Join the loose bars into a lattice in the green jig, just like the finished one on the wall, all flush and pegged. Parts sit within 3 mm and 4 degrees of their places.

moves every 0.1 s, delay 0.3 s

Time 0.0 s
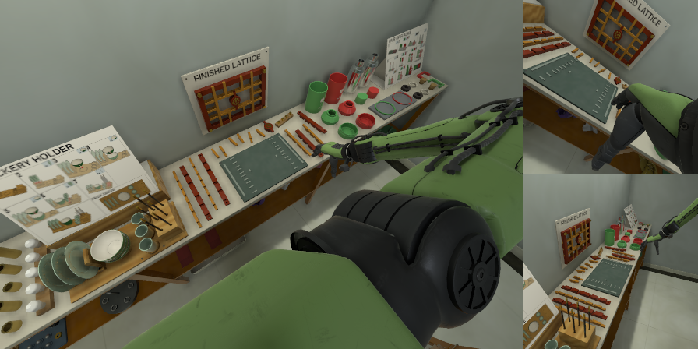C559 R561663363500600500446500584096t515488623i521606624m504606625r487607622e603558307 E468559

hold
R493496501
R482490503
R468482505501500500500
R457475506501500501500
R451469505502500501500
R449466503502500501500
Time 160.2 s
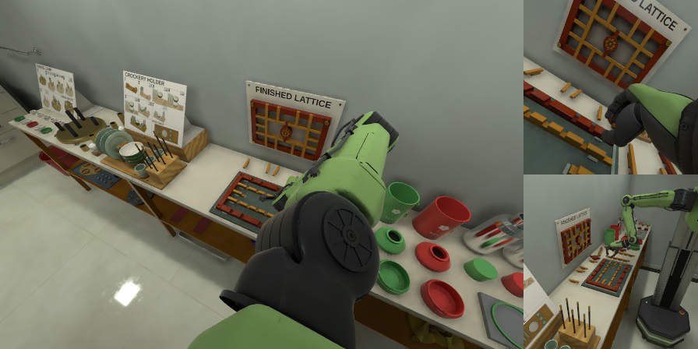C548 R528661372508594533539467586022t515528624i523565625m506566625r490540566e560567341 E435548

R500500500 B428500500
B428500500
B429500500
B432500500
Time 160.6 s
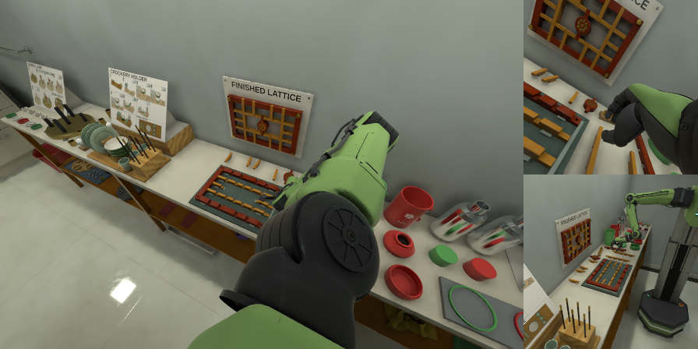C548 R527661372508594533539467586022t515528624i523565625m506566625r490540566e559567341 E435548

B436500500
B440500500
B446500500
B453500500
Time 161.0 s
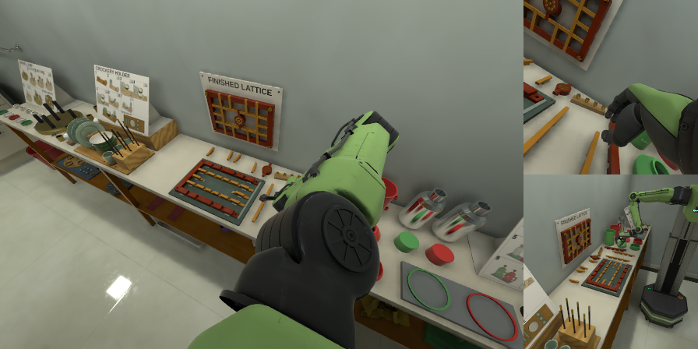C548 R527661373508594533539467586022t515528624i523565625m506566625r490540566e559567342 E435548

B460500500
B467500501
B477500500
B486500500
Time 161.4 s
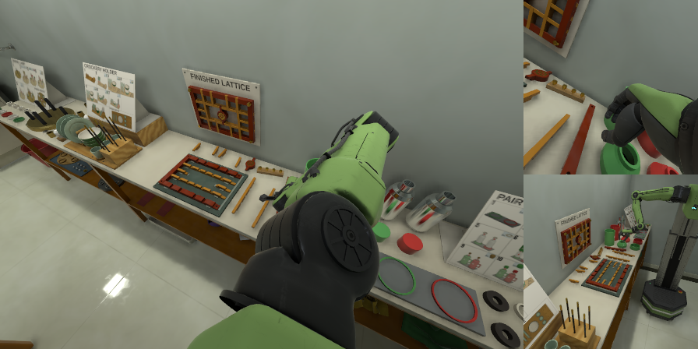C548 R527661373508594533539467586022t515528624i523565625m506566625r490540566e558567342 E435548

hold
hold
hold
hold
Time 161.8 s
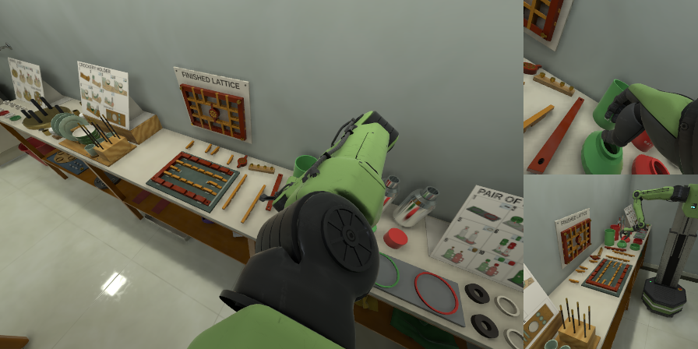C548 R527661373507594533539467586022t515528624i523565625m506566625r490540566e558567342 E435548

hold
R494504502497496499500
R485509504493490497500
R476515507489484495500
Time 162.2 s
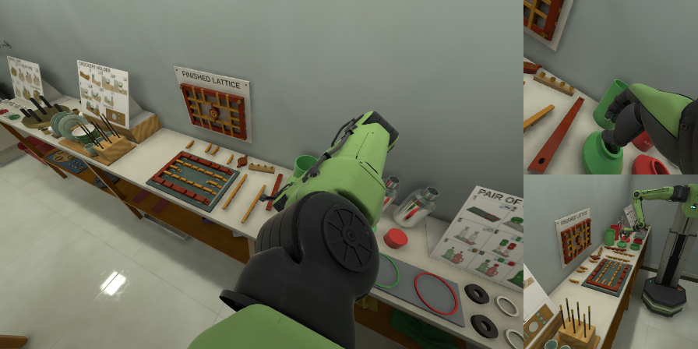C548 R528661372508594533539467586022t515528624i523565625m506566625r490540566e559567341 E435548

R472519509488479494500
R473519511488476495500
R476517511489475497500
R477514511490474497500
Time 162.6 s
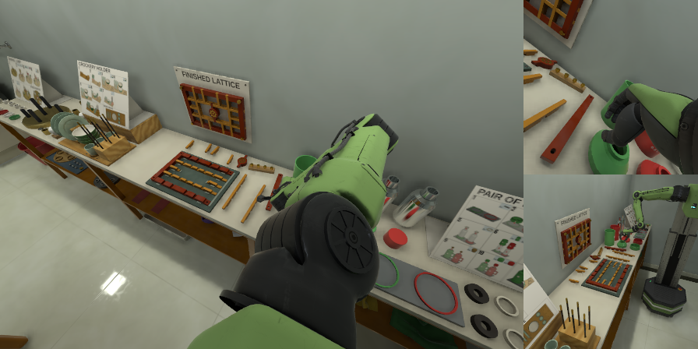C548 R522665374508596525526473593022t515528624i523565625m506566625r490540566e560569340 E435548

R478512511492473498500
R479508509493473498500
R479504507494473499500
R478501505494473500500
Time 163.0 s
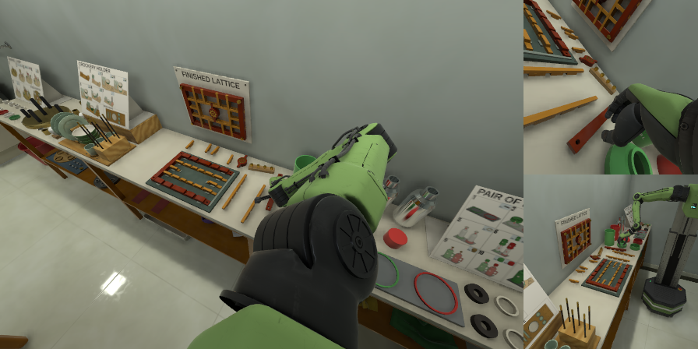C548 R512672378508599512490488599022t515528624i523565625m506566625r490540566e560573339 E435548

R478499503495473501500
R479497501496473501500
R481495500496472502500
R483493500496472503500
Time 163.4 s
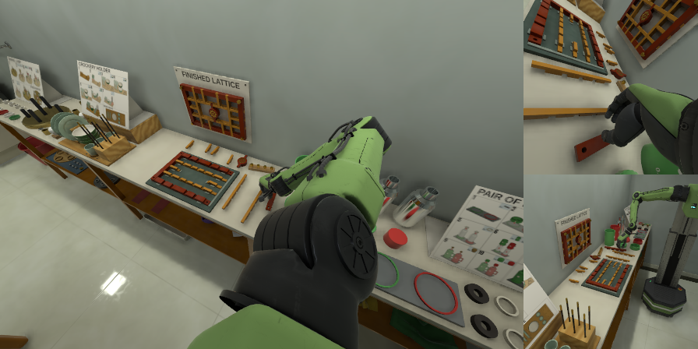C548 R503675380506600506452498588022t515528624i523565625m506566625r490540566e557570342 E435548

R486493499497474503500
R490494499498481502500
R495496499499489502500
R498497499499494501500
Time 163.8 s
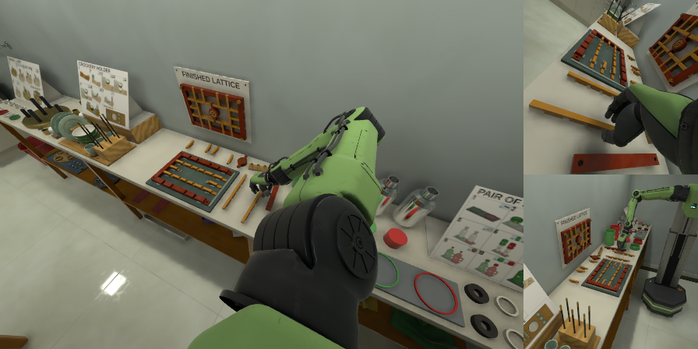C548 R495673381503600502421501562022t515528624i523565625m506566625r490540566e553566345 E435548

R499498499500497501500
hold
hold
hold
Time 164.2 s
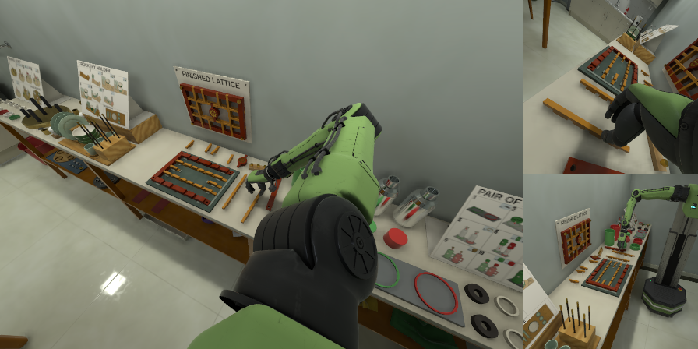C548 R492671380500600500410500544022t515528624i523565625m506566625r490540566e551565347 E435548

R500502500
R500509500e500508500
R500517500e500517500
R500524500e501523499
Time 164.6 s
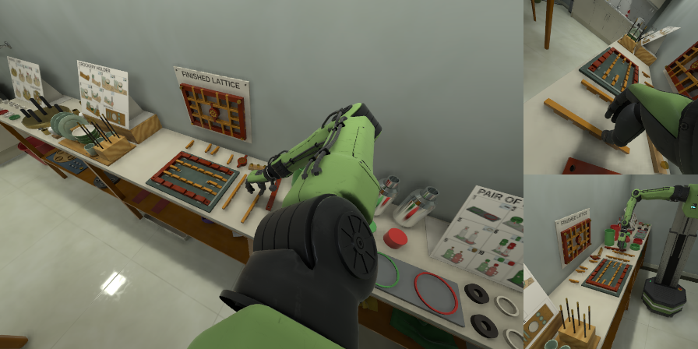C548 R492671380500600500410500544022t515528624i523565625m506566625r490540566e551565346 E435548

R499525500e501524499
R499520500e498520501
R499512500e498511502
hold
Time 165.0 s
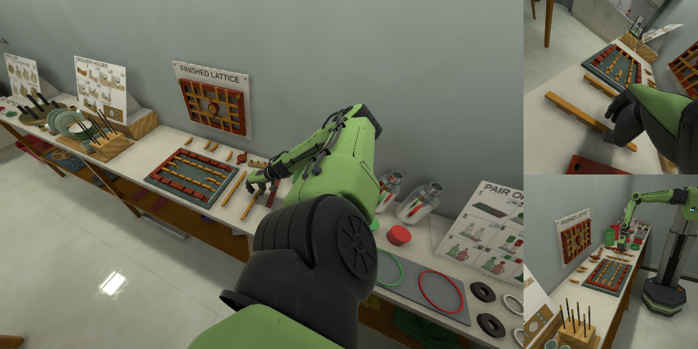C548 R492671380500600500410499544022t515528624i523565625m506566625r490540566e552564346 E435548

hold
hold
hold
hold
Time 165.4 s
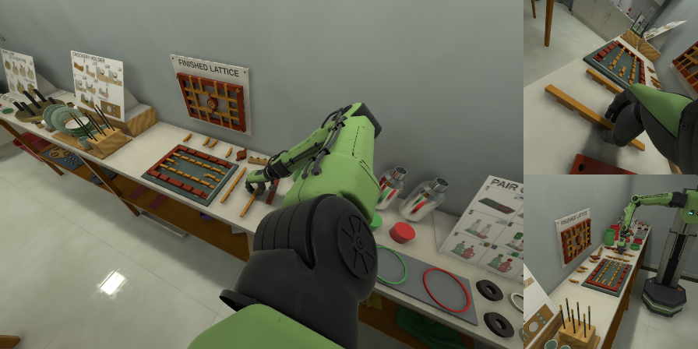C548 R492671380500600500410500544022t515528624i523565625m506566625r490540566e551565346 E435548

Rt500504500i500496500m500495500
hold
Rt500504500i500496500m500495500
Rt500504500i500496500m500495500
Ri500496500m500495500
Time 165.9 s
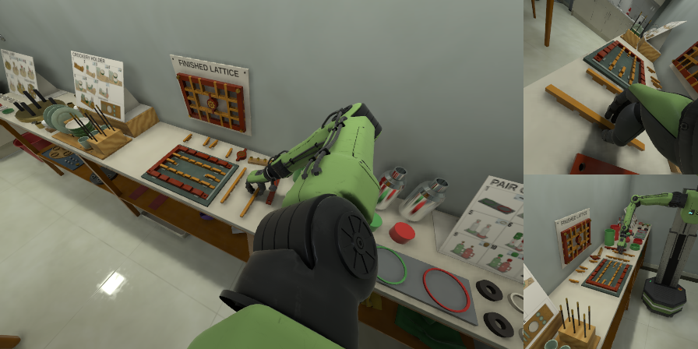C548 R492671380500600500410500544018t515530624i523564625m506563625r490540566e551565346 E435548

Rt500504500i500496500m500495500
Rt500499500i500496500m500500499
Rt500501500i500499500m500499499
Rt501509497i499497499m500495498r500501499
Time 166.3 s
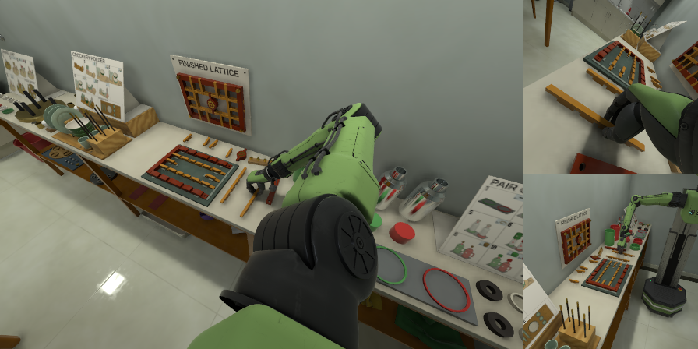C548 R492671380500600500410500544010t515533624i523559625m506558626r490540566e551565346 E435548

Rt502518494i499494497m499492497r500500497
Rt502521492i499492496m499490495
Rr500500497
Ri498491497r500500497
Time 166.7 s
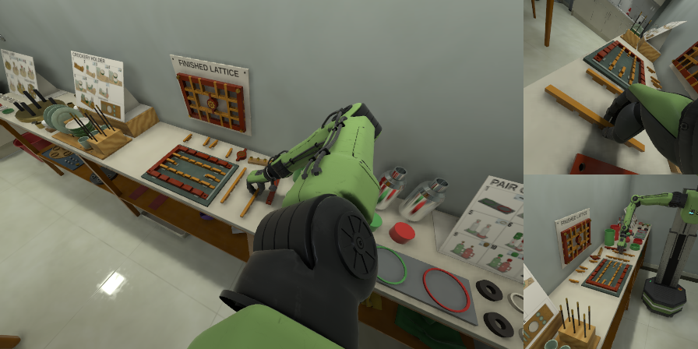C548 R492671380500600500410500544008t515534624i523557625m507557625r490540565e551565346 E435548

Rr500500497
Rt501518493r500500497
hold
Rr500501497
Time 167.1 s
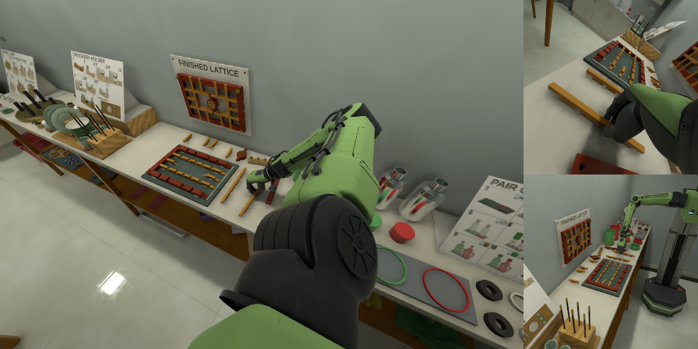C548 R492671380500600500410500544007t516535624i524558625m506557625r490540561e551565346 E435548

Rr499498502
Rr499499502
Rr500499503
Rr500499502
hold
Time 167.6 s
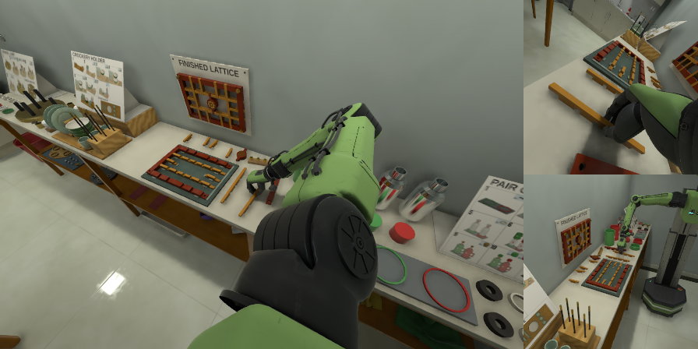C548 R492671380500600500410500544007t516535624i523558625m506557625r490539559e551565346 E435548

Rr500498501
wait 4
R500498500
R500491500e500491500
R500482500e499482501
R500476499e498476501
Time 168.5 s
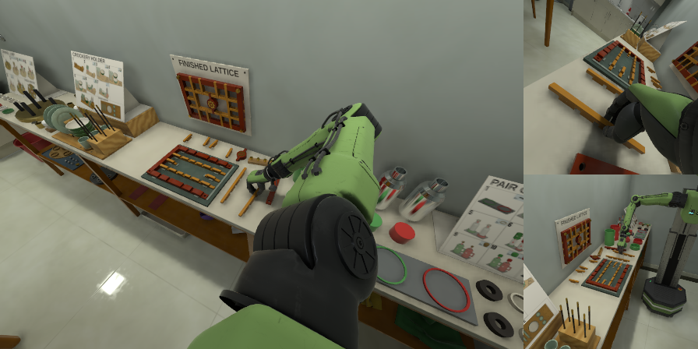C548 R492671380500600500410500544007t516535624i523558625m506557625r490537562e551565346 E435548

R500475499e499476501
R501479499e500479500
R501488499e501488500
R500496500
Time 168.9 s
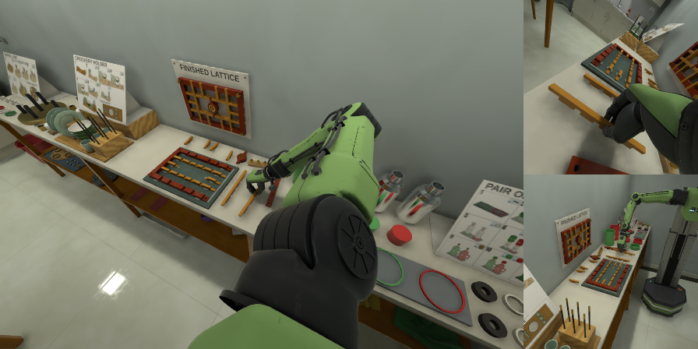C548 R492671380500600500410500544007t516535624i523558625m506557625r490537562e551565347 E435548

hold
hold
hold
hold
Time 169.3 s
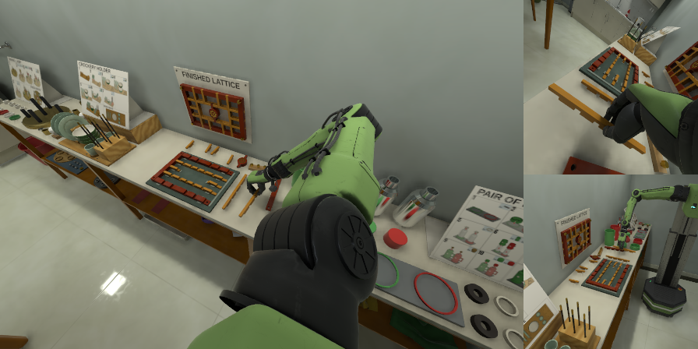C548 R492671380500600500410500544007t516535624i523558625m506557625r490537562e551565346 E435548

B503500500
B512500500
B525500499
B538500499
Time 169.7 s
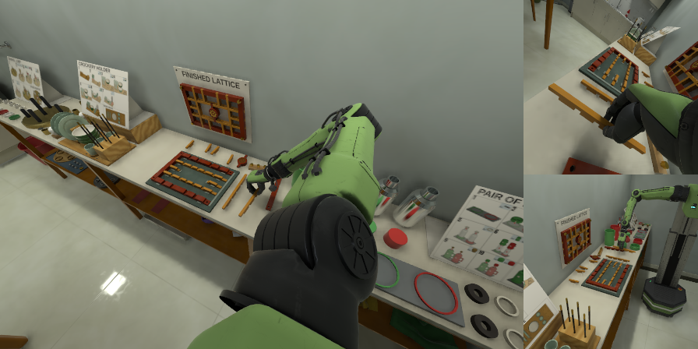C548 R492671380500600500410500544007t516535624i523558625m506557625r490537562e551565346 E435548

B549500499
B558500499
B563500498
B565500498
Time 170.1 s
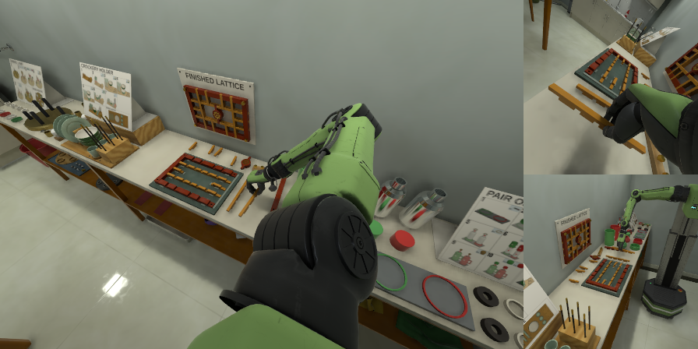C548 R491671380499600500410499544007t516535624i523558625m506557625r490537562e550565347 E435548

B564500498
B560500498
B553500499
B543500499
